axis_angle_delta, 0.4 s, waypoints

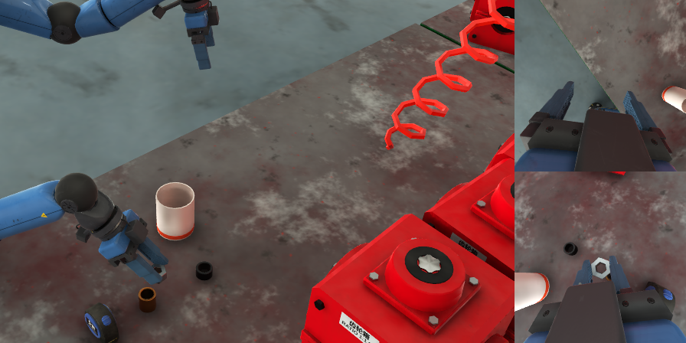R 709 -288 97, 64 -9 -76, -14 -99 0, 34. L 750 282 242, 22 0 -98, 0 -100 0, 94. Camera 868 -1159 1139, 2 75 -66, 100 4 7

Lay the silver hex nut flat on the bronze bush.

right position: -1.7 -1.7 -0.7; rotation: -0.05 0.72 -0.69 0.7; gripper: 2.4
left position: 0.0 0.0 0.0
